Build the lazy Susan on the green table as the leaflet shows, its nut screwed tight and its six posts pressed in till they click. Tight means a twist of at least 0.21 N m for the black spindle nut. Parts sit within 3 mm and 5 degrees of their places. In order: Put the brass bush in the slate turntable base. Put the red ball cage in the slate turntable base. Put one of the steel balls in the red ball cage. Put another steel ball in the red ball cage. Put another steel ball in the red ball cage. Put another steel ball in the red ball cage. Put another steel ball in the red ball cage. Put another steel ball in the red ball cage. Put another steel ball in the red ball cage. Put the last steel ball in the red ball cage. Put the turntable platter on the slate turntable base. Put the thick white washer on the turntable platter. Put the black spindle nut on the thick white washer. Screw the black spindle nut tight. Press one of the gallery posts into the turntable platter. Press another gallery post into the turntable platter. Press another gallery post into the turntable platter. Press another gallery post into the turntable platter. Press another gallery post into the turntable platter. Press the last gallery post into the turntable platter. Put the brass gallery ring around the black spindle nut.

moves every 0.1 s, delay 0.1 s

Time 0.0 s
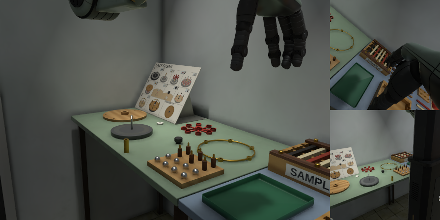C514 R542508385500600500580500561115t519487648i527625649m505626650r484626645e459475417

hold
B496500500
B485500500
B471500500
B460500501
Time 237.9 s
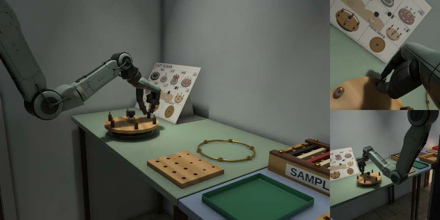C514 R481573558505600504583494555007t520538648i522573650m508554576r487552568e398549480

R500489500m500496507r500497508
R500495500m500499507r500499506
Rm500500506r500500504
Rm500500503
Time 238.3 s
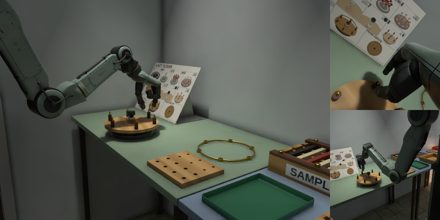C514 R481567558505600504583494555021t520528648i520584650m508552586r487548578e399548481

Rm500500502
Ri500501500r500500501
Rt500492502i500512500m499501506r500500502
Rt498468501i500535495m498516528r499503518
Rt499447491i500550487m496556545r497531548
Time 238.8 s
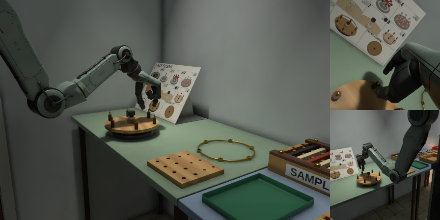C514 R481567558505600504583494555025t520526649i520588650m508552590r487548580e399548481

Rt498444480i506553479m498586533r495582549
Rt499463480i505532484m499584506r497599521
Rt499481484i506518488r501571494
Rt502493492m500520492r502526490
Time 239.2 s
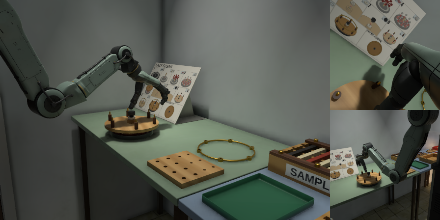C514 R481567558505600504583494555115t518463634i524648631m505636635r482624636e399548481

Rr501510494
hold
Rt504502504i503496505m501496506r498496506
Rt507513513r498496506
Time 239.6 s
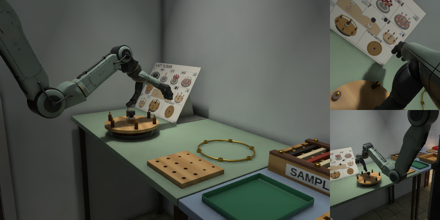C514 R481567558505600504583494555115t519457626i527655626m505656627r484655624e399548481

Rt508523517i502495505m501496506r498496506
Rt503522514i501495505m500496505r500495505
Rt496516508i500495505m500498504r500495505
Rt493509504i500495505m500501502r500495505
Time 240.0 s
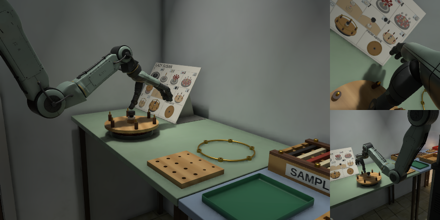C514 R481567558505600504583494555115t527477643i530649633m506651634r482649631e399548481

Rt494505502i500495504m500503500r500495505
Ri500495504m500504500r500495505
Ri499495504m500504500
Ri499495504m500504500r500500501
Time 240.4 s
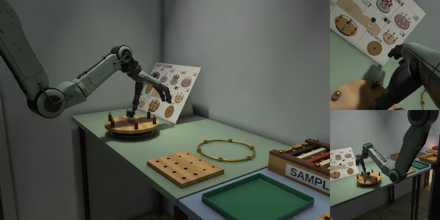C514 R481567558505600504583494555115t519487647i530642639m506654636r482642639e399548481

Ri500498502m500505499r500502500
Ri500502500m500505499
Ri500504499m500505499
R500498500i500505498m500505499
